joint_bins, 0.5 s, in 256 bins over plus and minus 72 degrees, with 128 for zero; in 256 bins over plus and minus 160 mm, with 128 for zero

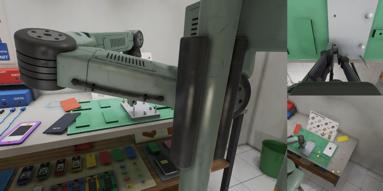R joints -86 100 72 130 70 97 132, 553 112 75, 0 0 -100, 2 -100 0, 9. Torso joints 591. Base. Camera -59 284 284, 90 -33 -28, -34 -94 1

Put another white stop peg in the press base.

128 125 133 130 133 126 128 13 128 128 128 128
